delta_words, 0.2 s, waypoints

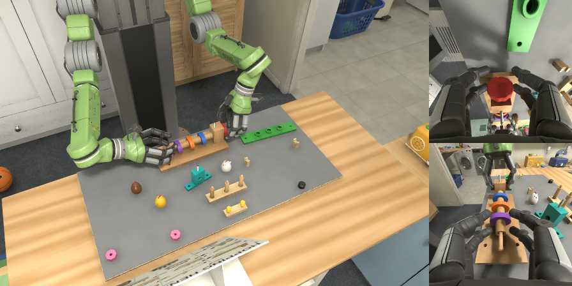R -127 796 691, 84 36 41, 44 0 -90, 32, tips 18 -24 147, 18 24 147, -18 25 147, -18 -24 147. L 63 817 782, -27 95 -19, 40 -7 -91, 36, tips 18 26 147, 18 -26 146, -18 -30 147, -18 30 147. Base. Camera 869, 2 75 66, 100 -2 0

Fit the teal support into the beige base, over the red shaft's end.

R right 1 up 18 near 2 tipaway 0 open 16t500490500i500510500m500509500r500490500 L right 0 open 1t500500500i500500500m500540483r500460483 B500500500
